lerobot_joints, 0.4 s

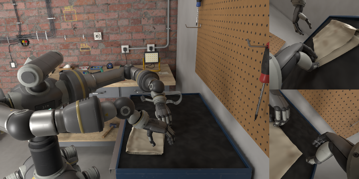R joints 127 -5 -91 57 89 -46 12, 750 234 71, 12 15 -98, 58 79 19, 45, tips 13 10 104, 18 68 105, 3 68 105, -11 69 102, -23 70 92. L joints -11 95 39 107 111 -42 -28, 635 368 15, 19 -7 -98, -76 62 -19, 12, tips 12 -28 104, 18 -52 105, 3 -53 105, -11 -53 102, -23 -55 92. Torso joints 147. Camera 1143 -222 508, -71 61 -36, 67 74 -5
{"right_j1.pos": 126.9, "right_j2.pos": -5.5, "right_j3.pos": -91.5, "right_j4.pos": 56.7, "right_j5.pos": 89.2, "right_j6.pos": -45.8, "right_j7.pos": 12.0, "right_grip.pos": 56, "right_thumb_x.pos": 12.7, "right_thumb_y.pos": 10.3, "right_thumb_z.pos": 104.5, "right_index_x.pos": 17.9, "right_index_y.pos": 68.0, "right_index_z.pos": 105.4, "right_middle_x.pos": 3.2, "right_middle_y.pos": 68.1, "right_middle_z.pos": 105.1, "right_ring_x.pos": -10.6, "right_ring_y.pos": 68.6, "right_ring_z.pos": 102.1, "right_little_x.pos": -23.2, "right_little_y.pos": 70.1, "right_little_z.pos": 91.9, "left_j1.pos": -11.4, "left_j2.pos": 94.6, "left_j3.pos": 38.7, "left_j4.pos": 106.7, "left_j5.pos": 110.6, "left_j6.pos": -42.2, "left_j7.pos": -28.2, "left_grip.pos": 15, "left_thumb_x.pos": 12.2, "left_thumb_y.pos": -27.6, "left_thumb_z.pos": 103.7, "left_index_x.pos": 17.8, "left_index_y.pos": -52.3, "left_index_z.pos": 105.4, "left_middle_x.pos": 3.5, "left_middle_y.pos": -52.7, "left_middle_z.pos": 105.0, "left_ring_x.pos": -10.5, "left_ring_y.pos": -53.0, "left_ring_z.pos": 102.3, "left_little_x.pos": -22.6, "left_little_y.pos": -54.8, "left_little_z.pos": 92.1, "t1.pos": 146.7}

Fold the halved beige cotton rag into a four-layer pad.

{"right_j1.pos": 127.1, "right_j2.pos": -5.4, "right_j3.pos": -91.4, "right_j4.pos": 56.8, "right_j5.pos": 89.2, "right_j6.pos": -45.8, "right_j7.pos": 12.1, "right_grip.pos": 56, "right_thumb_x.pos": 12.9, "right_thumb_y.pos": 10.6, "right_thumb_z.pos": 104.5, "right_index_x.pos": 17.8, "right_index_y.pos": 67.6, "right_index_z.pos": 105.4, "right_middle_x.pos": 3.3, "right_middle_y.pos": 67.6, "right_middle_z.pos": 105.0, "right_ring_x.pos": -10.6, "right_ring_y.pos": 68.1, "right_ring_z.pos": 102.2, "right_little_x.pos": -23.2, "right_little_y.pos": 70.3, "right_little_z.pos": 91.9, "left_j1.pos": -11.2, "left_j2.pos": 92.1, "left_j3.pos": 38.8, "left_j4.pos": 107.2, "left_j5.pos": 111.3, "left_j6.pos": -41.4, "left_j7.pos": -30.2, "left_grip.pos": 0, "left_thumb_x.pos": 14.4, "left_thumb_y.pos": -46.6, "left_thumb_z.pos": 96.7, "left_index_x.pos": 16.7, "left_index_y.pos": -40.6, "left_index_z.pos": 101.3, "left_middle_x.pos": 3.5, "left_middle_y.pos": -46.8, "left_middle_z.pos": 102.9, "left_ring_x.pos": -10.5, "left_ring_y.pos": -46.7, "left_ring_z.pos": 102.3, "left_little_x.pos": -22.8, "left_little_y.pos": -48.5, "left_little_z.pos": 92.1, "t1.pos": 146.3}
